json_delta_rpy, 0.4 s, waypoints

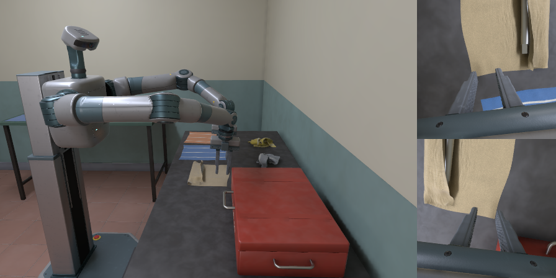R 698 -61 67, -8 5 -100, 100 0 -8, 38. L 698 146 65, -7 -5 -100, -100 0 7, 38. Base. Camera 685 -1274 625, -4 95 -31, 100 4 -1

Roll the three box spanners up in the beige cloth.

{"right": {"position": {"x": 7.8, "y": -8.0, "z": -54.4}, "rotation": {"roll": -0.7, "pitch": -0.2, "yaw": 0.0}}, "left": {"position": {"x": 22.2, "y": -2.0, "z": -54.1}, "rotation": {"roll": 0.6, "pitch": -0.1, "yaw": 0.0}}, "base": {"forward": -0.1, "left": 0.1, "turn_left": 0.0}}
